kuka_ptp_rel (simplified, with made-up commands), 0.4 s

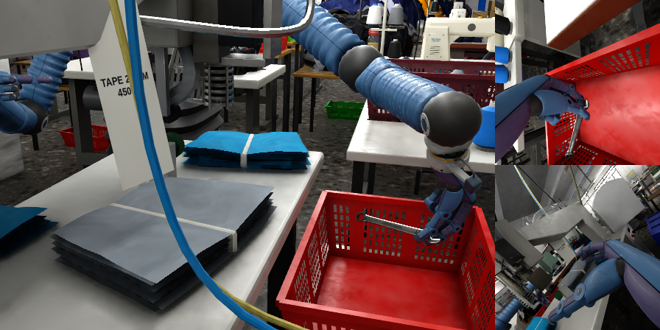R joints 16 20 -19 111 91 -38 31, 641 3 392, -15 99 4, 98 15 10, 116, tips 15 -27 139, 23 111 142, 6 111 142, -11 111 137. L joints 37 51 -15 56 37 -113 105, 637 803 157, -2 -42 -91, 65 -69 31, 1, tips 15 -35 144, 24 -52 142, 5 -50 142, -9 -36 58. Torso joints 367. Camera 1512 730 563, -91 -27 -32, -28 96 0

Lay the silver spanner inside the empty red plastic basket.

L: PTP_REL {A1 5.66, A2 -5.58, A3 -9.94, A4 -14.30, A5 -9.99, A6 1.50, A7 -3.30}
L: GRIP(0.0)
